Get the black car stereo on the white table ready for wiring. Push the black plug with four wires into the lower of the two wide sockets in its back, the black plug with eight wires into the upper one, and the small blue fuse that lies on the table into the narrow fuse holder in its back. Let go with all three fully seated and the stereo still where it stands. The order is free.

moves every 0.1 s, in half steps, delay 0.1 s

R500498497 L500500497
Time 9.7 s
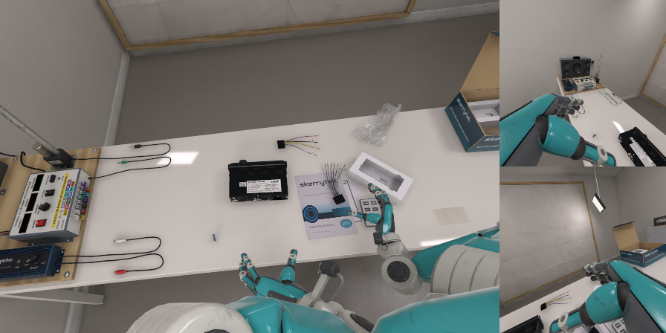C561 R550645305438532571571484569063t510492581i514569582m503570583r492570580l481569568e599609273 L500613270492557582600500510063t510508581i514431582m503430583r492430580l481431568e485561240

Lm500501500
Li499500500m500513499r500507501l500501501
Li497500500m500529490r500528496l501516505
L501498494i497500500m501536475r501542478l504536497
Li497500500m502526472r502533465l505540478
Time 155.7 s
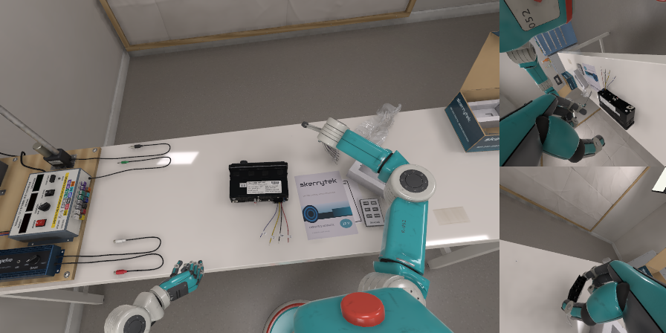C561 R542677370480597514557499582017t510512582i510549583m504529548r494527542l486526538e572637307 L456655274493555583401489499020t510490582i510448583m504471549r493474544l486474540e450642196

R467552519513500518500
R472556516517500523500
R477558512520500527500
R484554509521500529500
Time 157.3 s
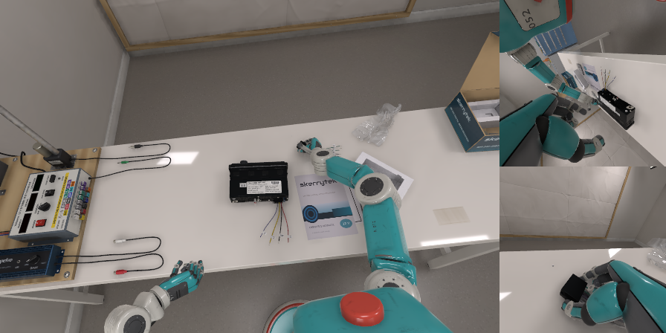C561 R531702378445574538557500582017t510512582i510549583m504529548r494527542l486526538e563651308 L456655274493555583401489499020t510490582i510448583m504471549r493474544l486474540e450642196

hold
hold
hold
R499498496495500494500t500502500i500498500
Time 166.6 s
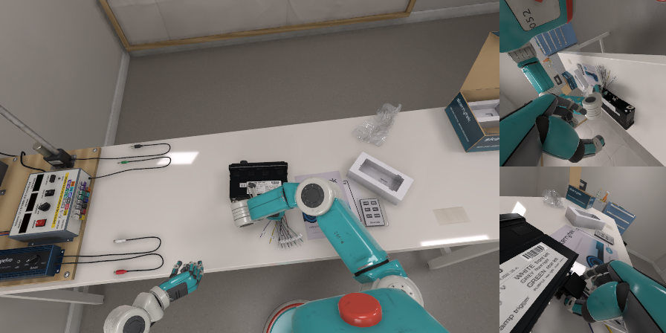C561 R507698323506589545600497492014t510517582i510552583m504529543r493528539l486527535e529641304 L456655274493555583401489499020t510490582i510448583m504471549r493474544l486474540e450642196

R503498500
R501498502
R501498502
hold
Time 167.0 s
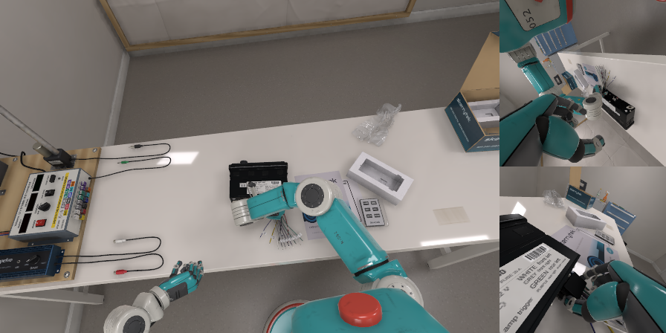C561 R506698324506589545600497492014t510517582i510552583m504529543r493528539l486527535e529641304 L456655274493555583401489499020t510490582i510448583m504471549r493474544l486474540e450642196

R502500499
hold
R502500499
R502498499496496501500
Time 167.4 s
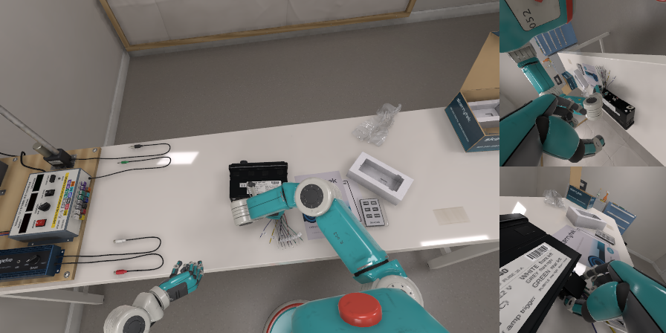C561 R506698324506589545600497492014t510517582i510552583m504529543r493528539l486527535e528641304 L456655274493555583401489499020t510490582i510448583m504471549r493474544l486474540e450642196

R503496500491494502500
R506496501490492500500
R506496501490492500500
R503498500490492500500
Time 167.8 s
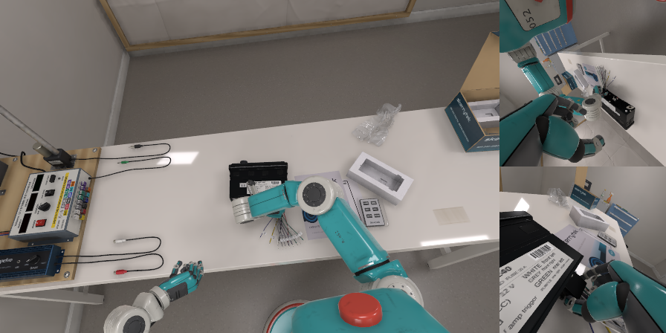C561 R506698325504591540600497497014t510517582i510552583m504529543r493528539l486527535e529641305 L456655274493555583401489499020t510490582i510448583m504471549r493474544l486474540e450642196

R503498500490492500500
R504496499493492500500
R504496499493494500500
hold
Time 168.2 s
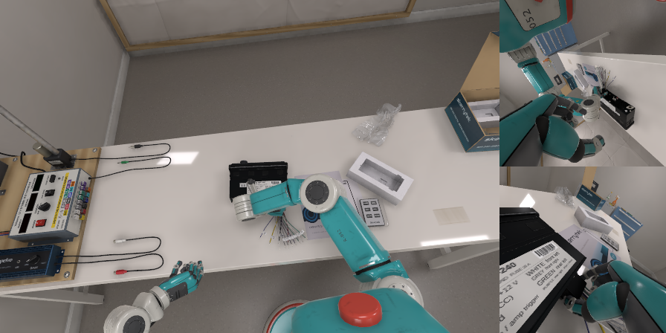C561 R507698325502594534600497503014t510517582i510552583m504529543r493528539l486527535e531640306 L456655274493555583401489499020t510490582i510448583m504471549r493474544l486474540e450642196

R504498502497498500500
hold
R503498500
hold
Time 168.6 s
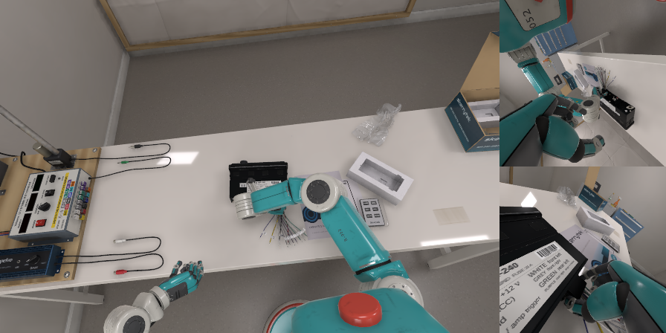C561 R507698325502595533600497504014t510517582i510552583m504529543r493528539l486527535e531640306 L456655274493555583401489499020t510490582i510448583m504471549r493474544l486474540e450642196

hold
hold
hold
hold
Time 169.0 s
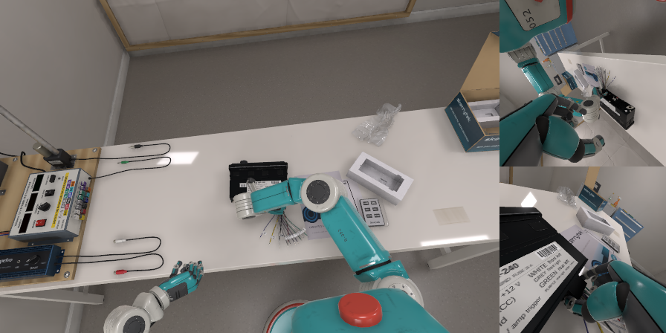C561 R507698325502595533600497504014t510517582i510552583m504529543r493528539l486527535e531640306 L456655274493555583401489499020t510490582i510448583m504471549r493474544l486474540e450642196

R503498500t502508498m500500501
R502498503
hold
hold
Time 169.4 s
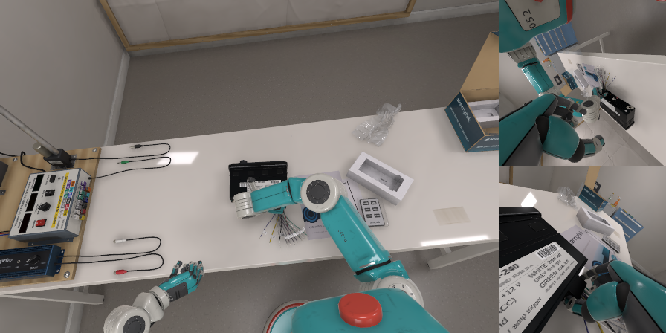C561 R507698326502595533600497504014t511517582i510552583m504529544r493528539l486527535e531640306 L456655274493555583401489499020t510490582i510448583m504471549r493474544l486474540e450642196

hold
hold
hold
Rt501505499i501494499
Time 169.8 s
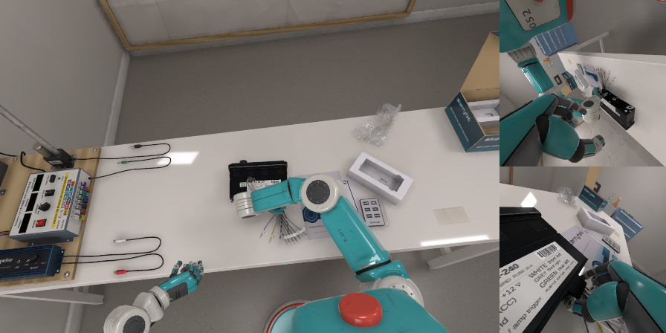C561 R507698326502595533600497504014t511517582i510552583m504529544r493528539l486527535e531640306 L456655274493555583401489499020t510490582i510448583m504471549r493474544l486474540e450642196

Rt500502500i500498500
Rt500499500i500501500
Rt500497500i500503500
Rt500494500i500505500
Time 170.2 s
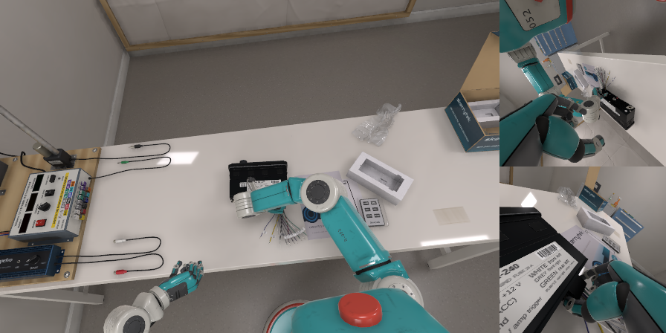C561 R507698326502595533600497504016t510515582i510553583m504529544r493528539l486527535e531640306 L456655274493555583401489499020t510490582i510448583m504471549r493474544l486474540e450642196

Rt500489500i500507500m500500502r500499502l500499502
R503498498i500502500m500500503r500499503
Rm500500504r500499503l501499502
Rr500500503l501499502
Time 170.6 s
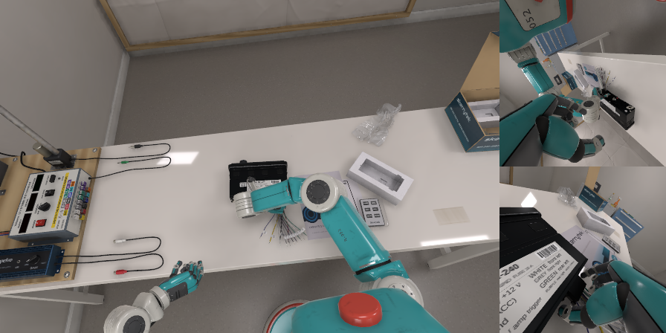C561 R507698326502595533600497504028t510505582i510558583m504529546r493527541l486526537e531640306 L456655274493555583401489499020t510490582i510448583m504471549r493474544l486474540e450642196

Rr500500501l500500501
Rr500500501l500500501
Rr500500501
Rm500499501
R502494496
R503472490l500501501
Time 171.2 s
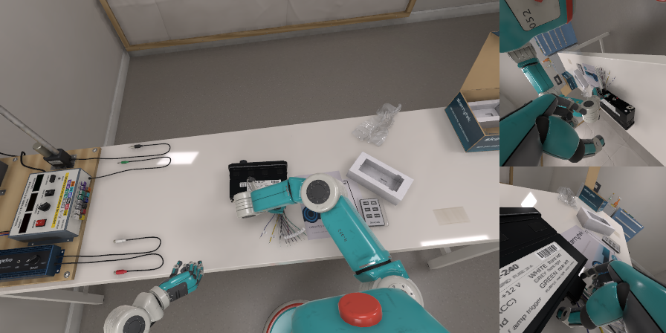C561 R507697326502595533600497504029t510504582i510558583m504529549r493527544l486525539e531640306 L456655274493555583401489499020t510490582i510448583m504471549r493474544l486474540e450642196

R505448486
R503428490499494498500
R502422499499486498500
R503436510499476496500
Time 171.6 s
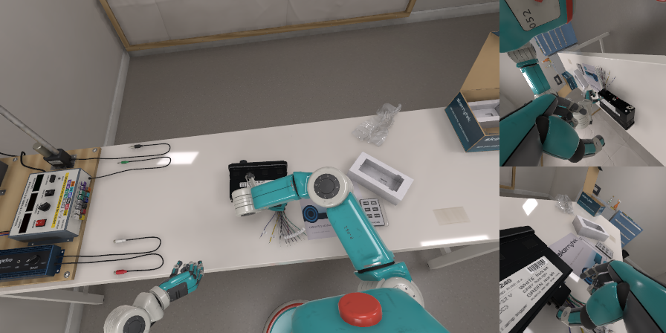C561 R507686325501595532600496507029t510504582i510557583m504528549r493527544l486526540e534635306 L456655274493555583401489499020t510490582i510448583m504471549r493474544l486474540e450642196

R501454519500468493500
R501466524500464493500
R499470526498464494500
R501470524498464494500
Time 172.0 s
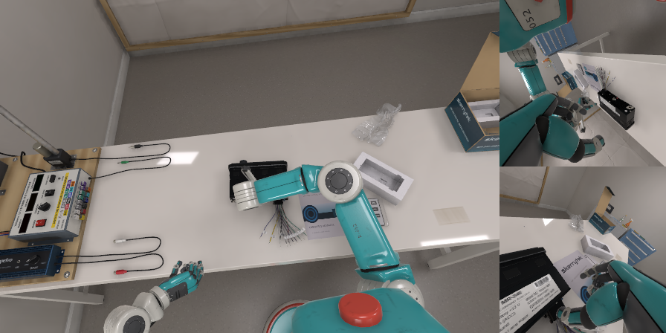C561 R506677329498595531595492530029t510504582i510557583m504528549r493527544l486526540e538628306 L456656274493555583401489499020t510490582i510448583m504471549r493474544l486474540e450642196

R501470524500464493500
R501472524500464493500
R501472524500464493500
R501470524500464493500
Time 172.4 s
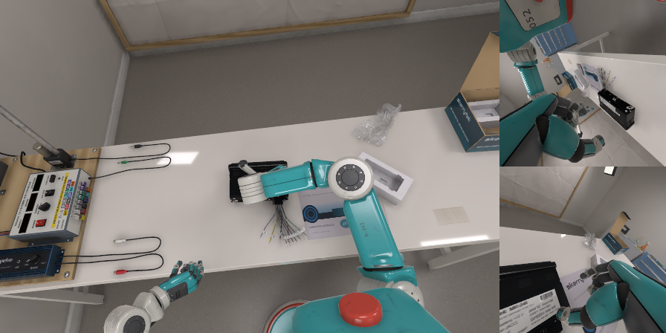C561 R506670335495596529581488557029t510504582i510557583m504528549r493527544l486526540e543625307 L456655274493555583401489499020t510490582i510448583m504471549r493474544l486474540e450642196

R499470523498464494500 L506498501
R499470523498464494500 L521500515
R501470524500464493500 L538500532
R501472524500464493500 L554500547500498497500
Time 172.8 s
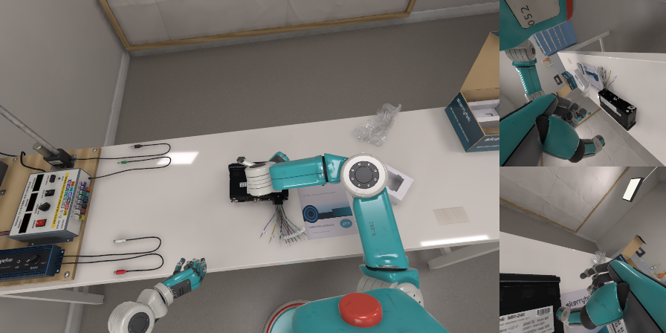C561 R505665340492596526566485574029t510504582i510557583m504528549r493527544l486526540e547623307 L459656276493555583401489499020t510490582i510448583m504471549r493474544l486474540e450642197

R501472524500464493500 L564500557
R501470524499464496500 L569500561
R499470526499464496500e518510504 L572500564
R499470523500464493500e514512505 L573500566500498500500
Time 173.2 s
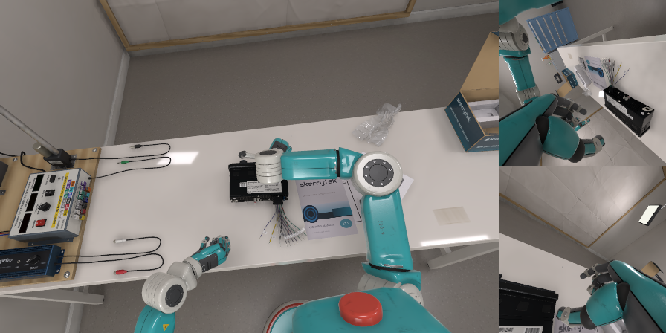C561 R505659346490597523543483589029t510504582i510557583m504528549r493527544l486526540e552622307 L472656289493555583401490498020t510490582i510448583m504471549r493474544l486474540e451640208

R499472523500466493500e510508503 L573500566
R500472520498468494500 L572498561500498500500
R500476517499472496500 L568498559
R499478513499476496500 L563500556502498499500
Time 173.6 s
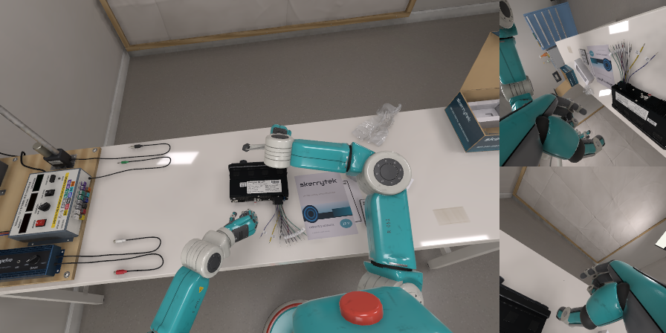C561 R505653351490598519520483597029t510504582i510557583m504528549r493527544l486526540e556623307 L487656303492555583401490497020t510490582i510448583m504471549r493474544l486474540e456637223

R498482511499478496500 L557500547
R499484508500482497500 L550498541
R499488506500486497500 L542498534
L535500527501498502500
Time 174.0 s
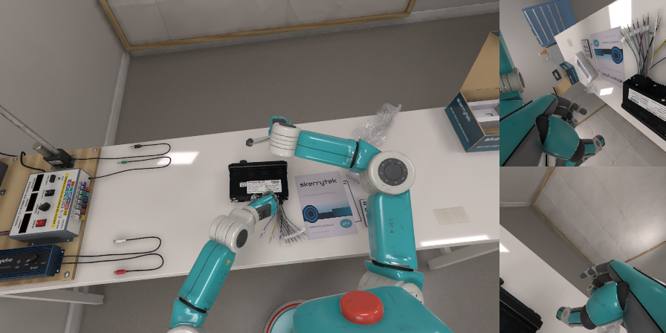C561 R504650354489598518505483598029t510504582i510557583m504528549r493527544l486526540e557623307 L499656314492555583401491496020t510490582i510448583m504471549r493474544l486474540e465635235

R500496497 L526500518
L516498508
hold
hold
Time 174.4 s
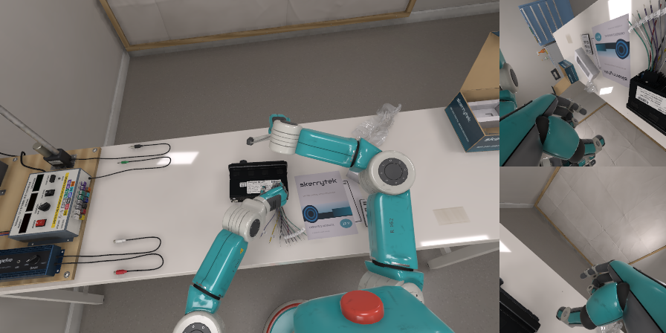C561 R504649355490598517503483598029t510504582i510557583m504528549r493527544l486526540e557623307 L503656318491555583401490495020t510490582i510448583m504471549r493474544l486474540e471635240

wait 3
R500500493
L500498493
R501498494
hold
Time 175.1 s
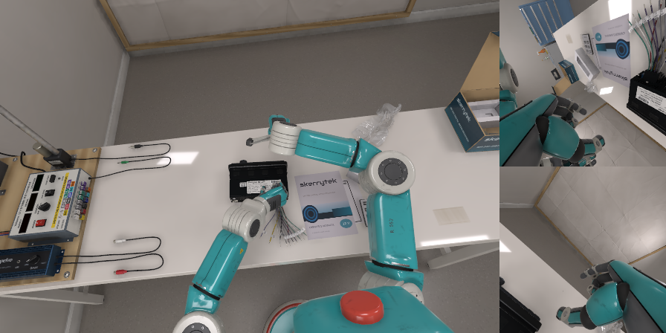C561 R504649354490598517503483598029t510504582i510557583m504528549r493527544l486526540e557623307 L503656318491555583401490495020t510490582i510448583m504471549r493474544l486474540e471635240

hold
Rt500501500
Rt511507501i501506499m500500505r500500501
Rt529522495i503517496m499509522r500499512l500499505
Rt535537484i505528488m498539533r498518532l497507521
Rt523547473i506528484m499567515r495552529l490533528
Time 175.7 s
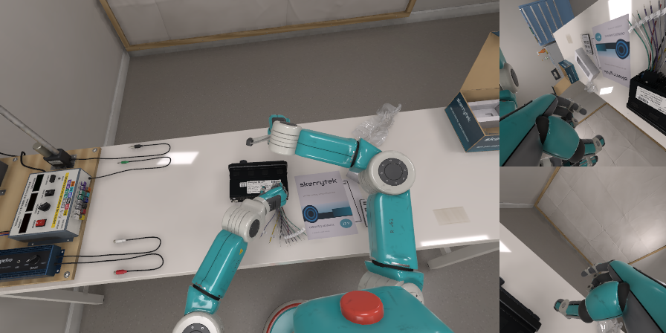C561 R504649354490598517503483598025t524511583i511565582m504529558r494526547l486526541e557623307 L503656318491555583401490495020t510490582i510448583m504471549r493474544l486474540e471635240

Rt498545470i505518487m500559497r496565509l486549514
Rt489529481r497550489l490544496
Rt491512491i501503497r500519489l496522491
Rt497503498i500495504m500499500r500505495l499507495
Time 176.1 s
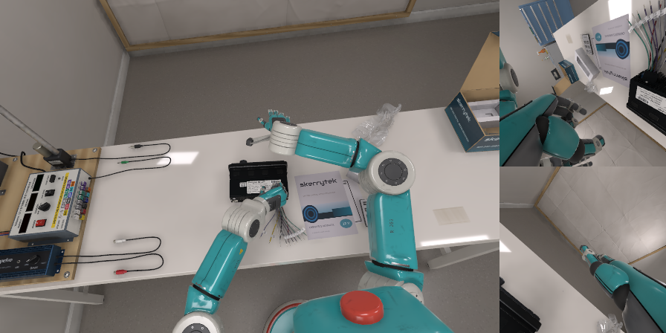C561 R504649354490598517503483598020t542564552i517592566m503595573r489588572l473571565e557623307 L503656318491555583401490495020t510490582i510448583m504471549r493474544l486474540e471635240

Rt501499501i499480509m500486507r501494503l500499501
Rt503497502i498467506m500470507r501478508l503488505
Rt502497503i498469498m500467501r502466504l505476504
Rt502497502i499482496m500476496r502470499l505474499
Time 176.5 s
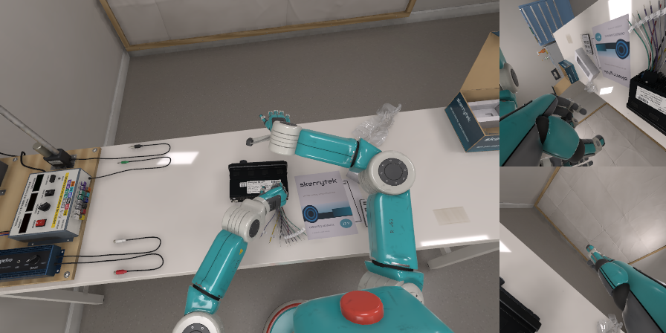C561 R504649354490598517503483598001t540566551i516572575m503581579r489583573l473573563e557623307 L503656318491555583401490495020t510490582i510448583m504471549r493474544l486474540e471635240

Rr501482495l503482495
Ri500498499m500495497l502492496
Rl501497498
R502500496i500499499r500499499 L502500496
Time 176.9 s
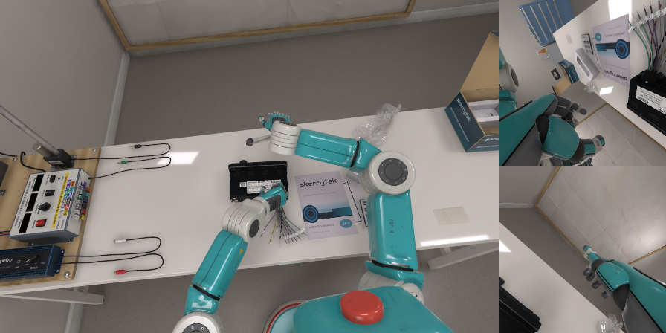C561 R504649354490598517503483598000t542563553i515554570m503557574r491552571l479546561e557623307 L503656318491555583401490495020t510490582i510448583m504471549r493474544l486474540e471635240

R502508496e495514504 L502508496e502514503
R499520496e495534506 L501520494e501526504
R499534496e493548508 L501534494499500498500e500536503
R500546497e495556506 L501546494e498544504
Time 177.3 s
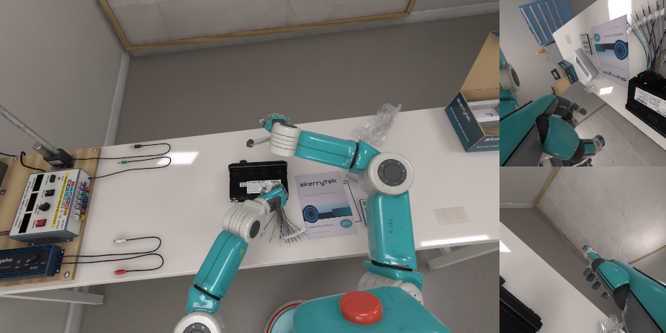C561 R504652354490598517503483598000t542563553i515553569m503556573r491551570l479545560e557626307 L503658318491555583401490495020t510490582i510448583m504471549r493474544l486474540e470637240

R502550496e496560508 L502548496e498548504
R502544496e495556506 L501542494e498544504
R501542494e495554506 L501542494e498544504
R501536494e494548505 L501536494e498542504
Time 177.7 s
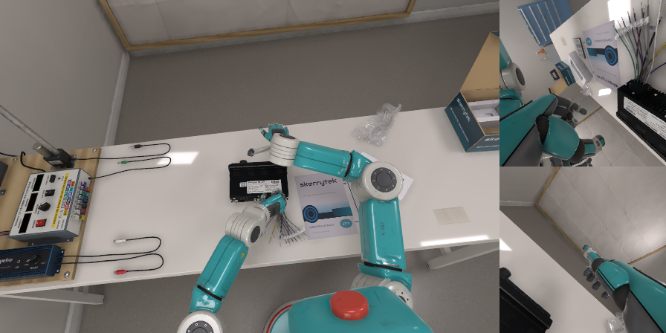C561 R504662354490598517503483598000t542563553i515553569m503556573r491551570l479545560e557638309 L503668318491555583401491496020t510490582i510448583m504471549r493474544l486474540e469645240

R500538497e494550505 L502538496e498544504
R500540497e494552505 L502540496e498544504
R502542496e494556505 L501544494e496546505
R501544494e495558506 L501546494e495548504
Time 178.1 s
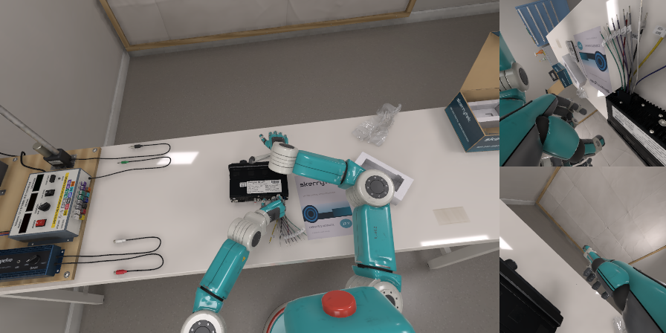C561 R504671354490598517503483598000t542563553i515553569m503556573r491551570l479545560e557648310 L503677318491555583401491496020t510490582i510448583m504471549r493474544l486474540e469654241

R501542494e495556506 L501544494e496546505
R500536497e494548505 L502536496e498540504
R500534497e494548505 L502534496e498538504
R502530496e494548505 L501530494e498536504
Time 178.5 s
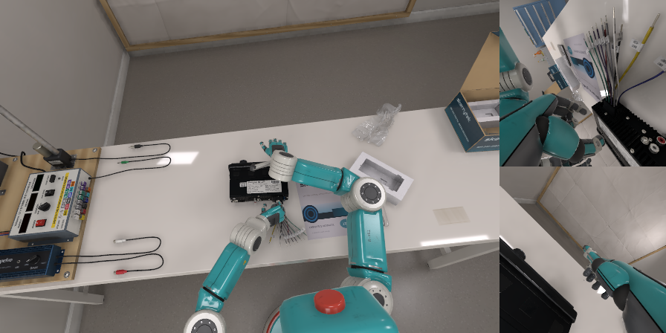C561 R504681354490598517503483598000t542563553i515553569m503556573r491551570l479545560e557662311 L503687318491555583401491496020t510490582i510448583m504471549r493474544l486474540e467664241

R502522496e491544504 L501522494e497530502
Re492528503
hold
R501498494
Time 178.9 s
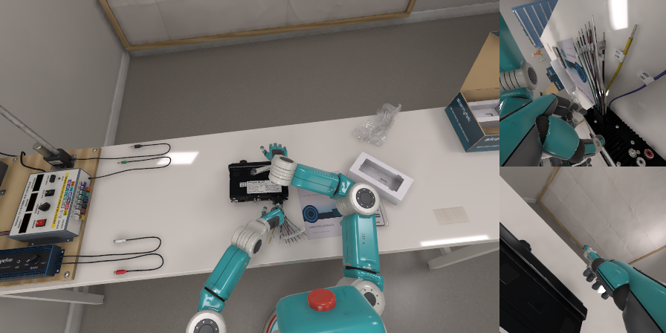C561 R504685354490598517503483598000t542563553i515553569m503556573r491551570l479545560e556668312 L503691318491556583401491495020t510490582i510448583m504471549r493474544l486474540e467667241

hold
hold
R499514496 L500510500
R501530494 L499522506
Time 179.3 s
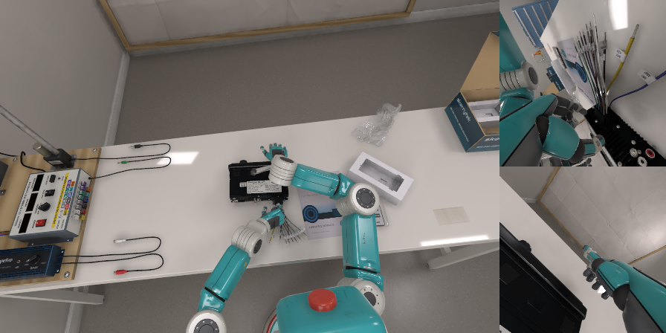C561 R504684354490598517503483598000t542563553i515553569m503556573r491551570l479545560e556668312 L503691318491555583401491496020t510490582i510448583m504471549r493474544l486474540e467667242

R501532494 L499522506
R501528494 L500514503
R501520494 L500506500
R501514494 L500502497
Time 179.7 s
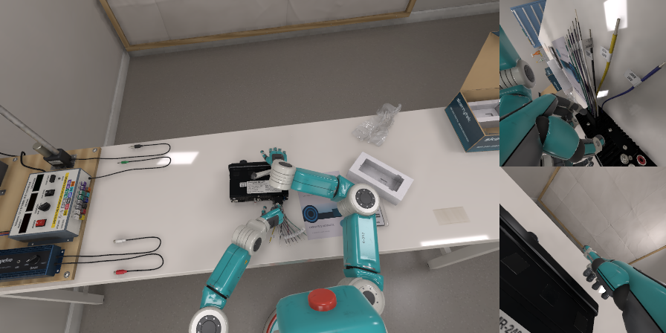C561 R504691354490598517503483598000t542563553i515553569m503556573r491551570l479545560e558670312 L503695320491555583401491496020t510490582i510448583m504471549r493474544l486474540e468670243

R501508494
R501506494
hold
hold
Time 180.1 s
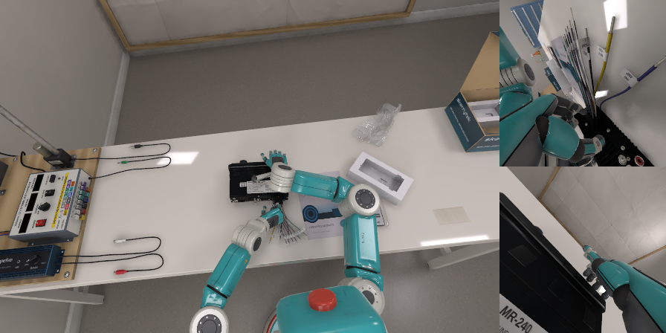C561 R504693353490598517503483598000t542563553i515553569m503556573r491551570l479545560e558671312 L503696320491555583401491496020t510490582i510448583m504471549r493474544l486474540e468670243

L502500499
L500502500
L500504500
Rm500499500r500500501 L500504500
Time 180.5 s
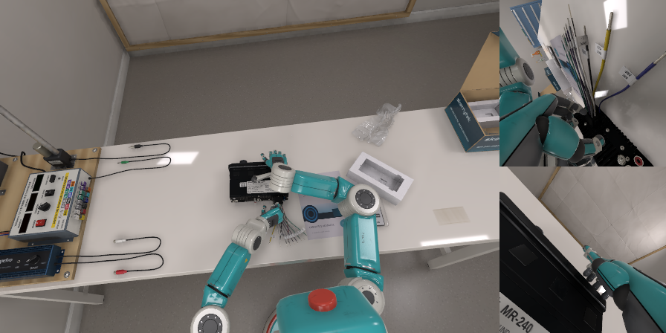C561 R504693353490598517503483598000t542563553i515553569m503556573r491552569l479545560e558671312 L502696321491555583401491496020t510490582i510448583m504471549r493474544l486474540e468671243

L503502500
L503498500
R501500494 L500498500
L500498500
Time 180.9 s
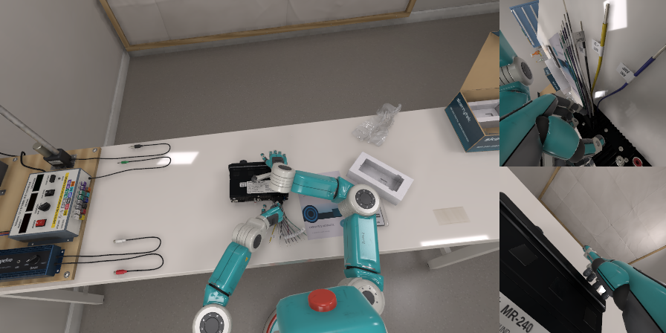C561 R504693353490598517503483598000t542563553i515553569m503556573r491552570l479545560e558671312 L503696322491556583401490496020t510490582i510448583m504471549r493474544l486474540e469672244

L501498502
hold
Rm500498500 L500500503
R501500494 L500500503
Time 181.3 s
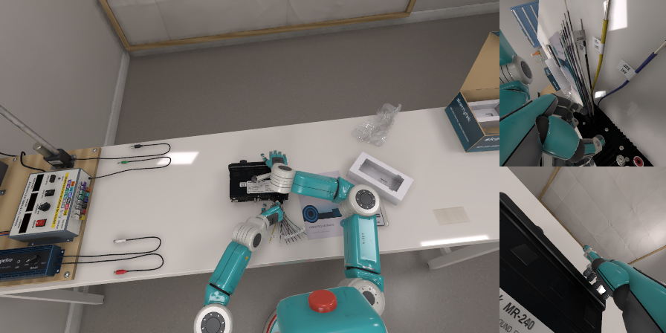C561 R504693353490598518503483598000t542563553i515553569m503557573r491553570l479545560e558671312 L503696322491556583401491496020t510490582i510448583m504471549r493474544l486474540e470672245

Rm500497500 L500500503
Rm500496500r500498500 L500500503
Rm500495500 L500500503i499500500
Rm500494500r500497499
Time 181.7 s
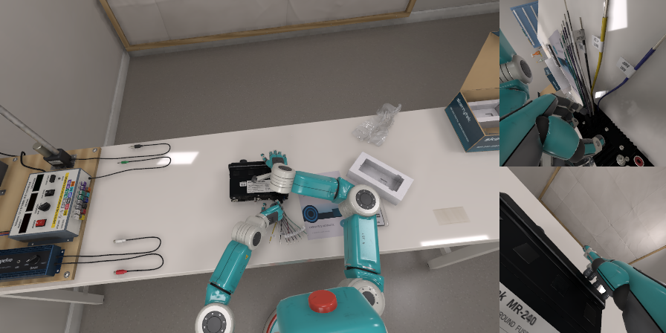C561 R504693353490598518503483598000t542563553i515553569m503558574r491554571l479545560e558671312 L503696323492556583401491496020t510490582i510448583m504471549r493474544l486474540e470672245

hold
Rm500493499r500496499
Rr500496499
R500502493m500492499 L500500503i498500500
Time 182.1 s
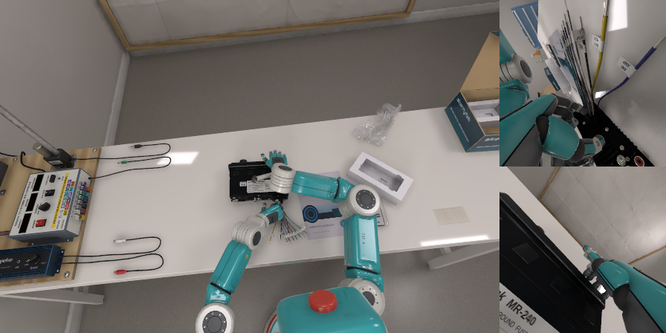C561 R504693353490598518503483598000t542563553i515553569m503558574r491553570l479545560e558671312 L503696323492556583401491496020t510490582i510448583m504471549r493474544l486474540e470673245

Rr500496499
R500502490m500491499 L499500506
Rr500495498
R500502490m500490498 L499500506
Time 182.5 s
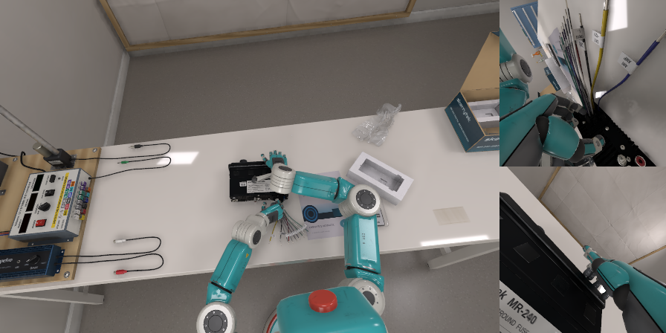C561 R504693353490598518503482598000t542563553i515553569m504559574r491554570l479545560e558671312 L503696324492556583401491496021t510490582i509447582m504471549r493474544l486474540e471673245

Rm500489498
R500502490m500488498r501494498 Li499500501
Rm500487497r501493498
Rm499486497r500492498 Li499500501
